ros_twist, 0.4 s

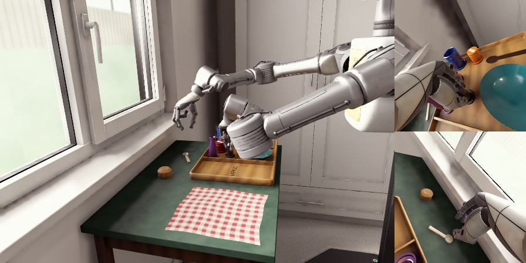R 753 -89 903, 0 0 -100, 89 46 0, 25, tips 15 30 134, 26 71 135, 6 71 135, -11 43 72. L 565 -115 807, 0 0 -100, -49 87 0, 20, tips 15 -32 134, 26 -69 135, 6 -68 136, -11 -47 60. Base. Camera 358 1071 1242, 27 -92 -29, -96 -27 -5

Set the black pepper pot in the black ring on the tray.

right_twist: {linear: {x: 0.000, y: 0.000, z: 0.000}, angular: {x: 0.00, y: 0.00, z: 0.00}}
right_gripper: {position: 0.025}
right_thumb: {thumb_x: 0.000, thumb_y: 0.000, thumb_z: 0.000}
right_index: {index_x: 0.000, index_y: 0.000, index_z: 0.000}
right_middle: {middle_x: 0.000, middle_y: 0.000, middle_z: 0.000}
right_ring: {ring_x: 0.000, ring_y: 0.000, ring_z: 0.000}
left_twist: {linear: {x: 0.000, y: 0.000, z: -0.010}, angular: {x: 0.00, y: 0.00, z: 0.00}}
left_gripper: {position: 0.020}
left_thumb: {thumb_x: 0.000, thumb_y: 0.038, thumb_z: 0.010}
left_index: {index_x: 0.002, index_y: -0.019, index_z: 0.005}
left_middle: {middle_x: 0.001, middle_y: -0.021, middle_z: 0.007}
left_ring: {ring_x: 0.000, ring_y: 0.000, ring_z: 0.000}
cmd_vel: {linear: {x: 0.000, y: 0.000}, angular: {z: 0.000}}
